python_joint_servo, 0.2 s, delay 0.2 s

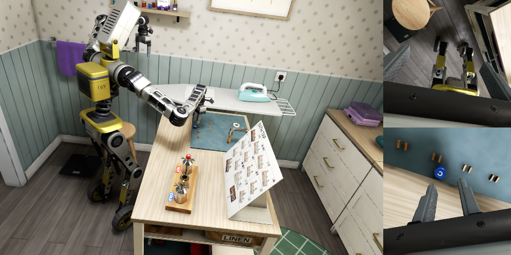R joints 23 68 -20 107 -108 99 40, 382 -398 77, 0 0 -100, -28 -96 0, 33. L joints 133 38 -101 101 126 -99 63, 378 143 358, 0 0 -100, 0 -100 0, 110. Torso joints 443. Base. Camera -662 -1216 852, 66 53 -53, 68 -73 11
right.servo_j([0.395, 1.190, -0.355, 1.868, -1.888, 1.730, 0.697])
right.gripper.move(0.033)
left.servo_j([2.316, 0.655, -1.770, 1.768, 2.195, -1.720, 1.101])
left.gripper.move(0.110)
torso.move(0.443)
base.move(0.000, 0.000, 0.000)

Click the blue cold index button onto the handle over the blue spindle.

right.servo_j([0.434, 1.129, -0.405, 1.830, -1.940, 1.730, 0.661])
